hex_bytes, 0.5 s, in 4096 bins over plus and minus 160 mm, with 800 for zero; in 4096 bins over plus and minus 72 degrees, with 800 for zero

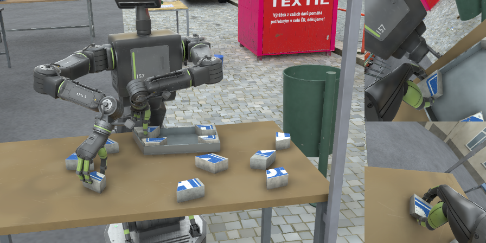R -298 665 1261, 0 100 -1, -63 -1 -77, 40, tips 15 19 124, 24 74 125, 6 74 125, -9 40 60, -21 40 54. L -164 655 1625, -1 100 4, 4 4 -100, 52, tips 15 -13 124, 23 -80 125, 6 -80 126, -10 -43 56, -22 -42 51. Base. Camera 705, -1 36 93, 100 3 0

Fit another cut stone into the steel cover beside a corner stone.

800800800800800800BCB8008008008008008008077FE80C7F480C7F37FA8117E77FE7DB80480080080044A7EC9A383980B6FA8148046F68258028178207F8809818800800800
